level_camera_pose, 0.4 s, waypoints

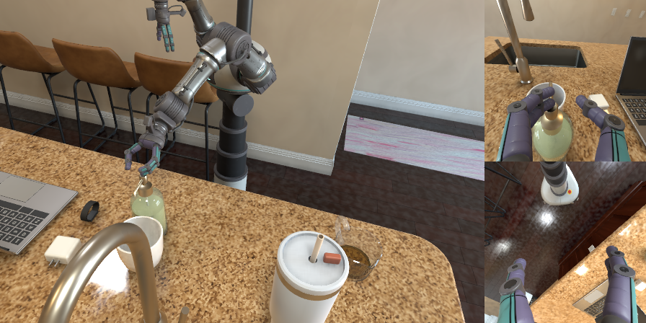R -210 357 1001, 0 100 0, 49 0 -87, 83, tips 0 -50 96, 8 49 97, -8 49 97. L -195 461 544, -30 34 -89, -95 1 32, 22, tips 0 17 95, 8 -17 96, -8 -16 97. Camera 1568, 4 62 78, 100 -6 0
R448589500500600500549500413083t500500500i500500500m500500500 L451615386470534411405501532022t500500500i500500500m500500500

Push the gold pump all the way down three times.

L454609382471539413404495529023m500499500
